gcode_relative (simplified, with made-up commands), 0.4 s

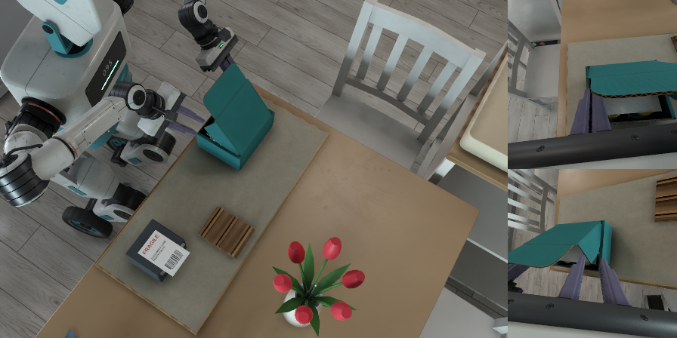R 404 -38 206, 42 34 -84, -27 -84 -48, 28. L 473 152 156, 60 -15 -79, -19 -98 4, 2. Base. Camera 741 -648 1428, -11 40 -91, 94 33 3

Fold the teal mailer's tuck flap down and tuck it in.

T1 G91 G1 X4.3 Y0.1 Z11.0 A28.1 B15.1 C0.7 S27.8
T2 G91 G1 X0.0 Y0.0 Z0.0 A0.0 B0.0 C0.0 S0.0
